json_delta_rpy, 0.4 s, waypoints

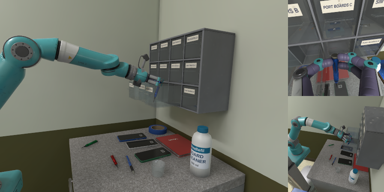R 125 -633 320, 0 -95 -31, -100 1 -3, 6, tips 0 -12 108, 10 9 109, -10 9 109. Camera -521 -312 372, 92 -35 -15, -35 -94 2

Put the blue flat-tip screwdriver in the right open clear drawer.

{"arm": {"position": {"x": 0.0, "y": 2.1, "z": 5.4}, "grip": 0.12, "thumb": {"thumb_x": 0.0, "thumb_y": -4.0, "thumb_z": 0.4}, "index": {"index_x": 0.0, "index_y": 3.8, "index_z": 0.3}, "middle": {"middle_x": 0.0, "middle_y": 3.8, "middle_z": 0.3}}}
